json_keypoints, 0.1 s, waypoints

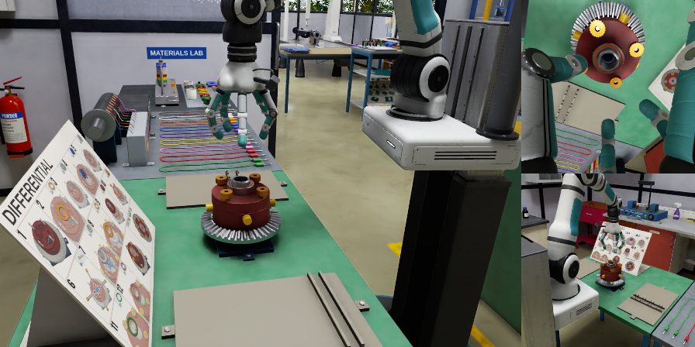R 532 198 258, 0 0 -100, 95 -32 0, 80, tips 0 -48 147, 110 -36 132, 28 39 147, -28 38 147, -111 -36 131. Base. Camera 565 1079 513, -8 -92 -37, -100 8 2
{"arm": {"points": [531.8, 198.4, 377.6, 485.1, 214.0, 257.4, 579.3, 181.7, 257.9], "thumb": [0.0, -48.0, 146.6], "index": [109.9, -35.6, 131.9], "middle": [28.1, 38.6, 146.6], "ring": [-28.0, 38.5, 146.7], "little": [-110.8, -35.7, 131.1]}, "base": [0.0, 0.0, 0.000]}

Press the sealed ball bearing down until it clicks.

{"done": true}
